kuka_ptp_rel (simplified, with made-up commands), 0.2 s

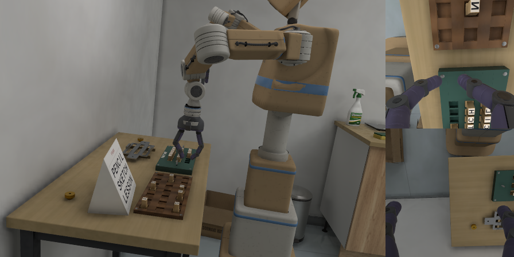R joints 119 28 -101 112 -83 25 83, 354 -205 307, 0 0 -100, 0 100 0, 126, tips 0 -74 146, 0 74 147. L joints 88 38 -113 111 -67 -11 -14, 330 265 79, 0 0 -100, 100 8 0, 20, tips 0 19 146, 0 -18 146. Torso joints 636. Base. Camera 170 1370 443, 13 -96 -23, -98 -16 11

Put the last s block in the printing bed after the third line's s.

R: PTP_REL {A1 0.00, A2 -0.03, A3 -0.01, A4 -0.05, A5 -0.01, A6 0.01, A7 -0.03}
L: PTP_REL {A1 0.91, A2 11.31, A3 -1.54, A4 0.34, A5 1.36, A6 0.35, A7 -11.20}
L: GRIP(20.4)
